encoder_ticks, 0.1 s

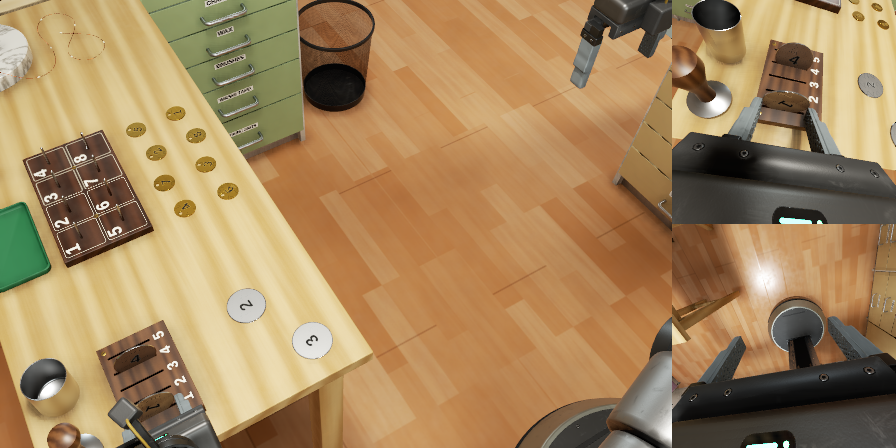R joints 140 -4 -113 91 -61 49 -172, 456 21 272, 0 0 -100, 0 -100 0, 110. L joints -47 67 58 88 -52 5 -115, 410 736 42, 76 -1 -64, -1 -100 1, 57. Torso joints 617. Camera 17 697 889, 51 -29 -81, -50 -87 0
3639,1998,763,3080,1351,2609,87,110,1516,2809,2710,3044,1452,2102,737,57,617

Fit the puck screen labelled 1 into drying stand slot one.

3639,1999,763,3080,1351,2609,87,110,1518,2806,2702,3044,1458,2102,735,71,617
